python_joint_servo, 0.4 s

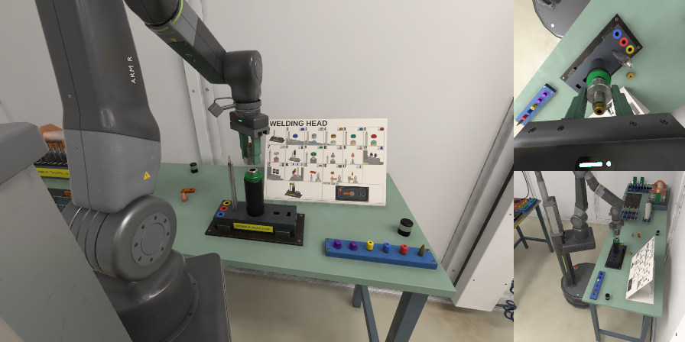R joints 32 18 104 0 58 -148, 333 -249 241, 0 1 -100, 90 43 0, 39. Torso joints 495. Base. Camera -247 -154 504, 87 -16 -46, -22 -97 -6
arm.servo_j([0.565, 0.318, 1.817, 0.007, 1.011, -2.579])
arm.gripper.move(0.039)
torso.move(0.495)
base.move(0.000, 0.000, 0.000)

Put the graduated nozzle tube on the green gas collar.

arm.servo_j([0.572, 0.353, 1.839, 0.001, 0.952, -2.601])
arm.gripper.move(0.031)
